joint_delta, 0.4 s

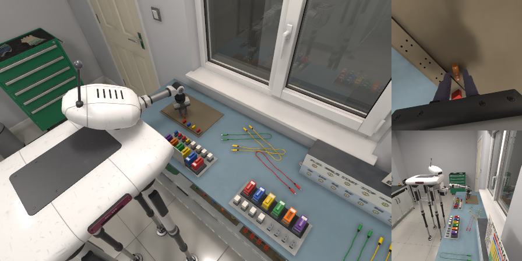R joints -80 93 98 89 87 82 -72, 699 323 45, 1 0 -100, 88 -47 1, 26. Torso joints 591. Base. Camera 6 -587 1127, 43 51 -75, 67 -73 -10

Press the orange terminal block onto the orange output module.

R502491510497508490500500 B500500500
